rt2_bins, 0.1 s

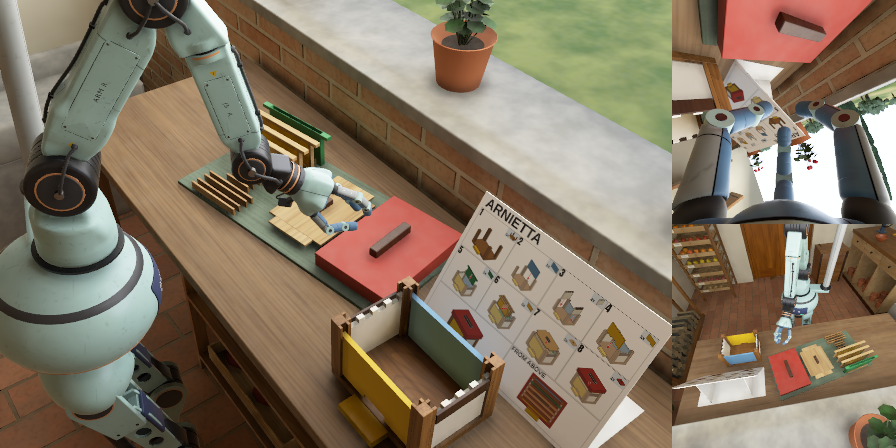R 498 -104 214, 76 -17 -62, 63 39 67, 31, tips 0 -24 147, 20 12 146, -20 12 147. Base. Camera 81 -1082 1131, 27 70 -66, 93 -36 0

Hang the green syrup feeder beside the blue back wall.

0 132 146 128 133 125 134 199 128 128 128 128 128 128 128 128 128 128 128 128
